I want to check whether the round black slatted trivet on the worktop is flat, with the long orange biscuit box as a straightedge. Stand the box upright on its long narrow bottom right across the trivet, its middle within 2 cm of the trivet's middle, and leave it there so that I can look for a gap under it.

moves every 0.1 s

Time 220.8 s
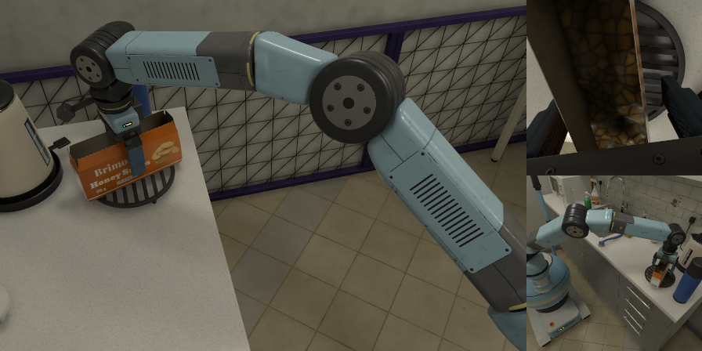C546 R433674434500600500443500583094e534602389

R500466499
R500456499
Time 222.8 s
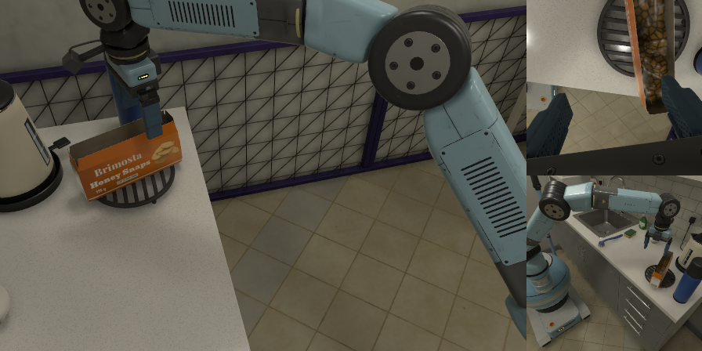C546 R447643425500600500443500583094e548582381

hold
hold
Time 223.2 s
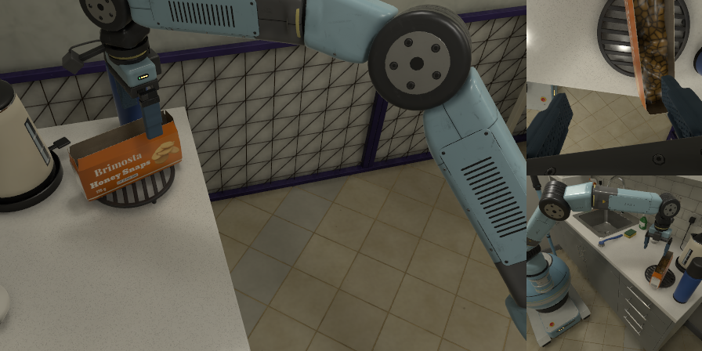C546 R447643425500600500443500583094e548582381

done
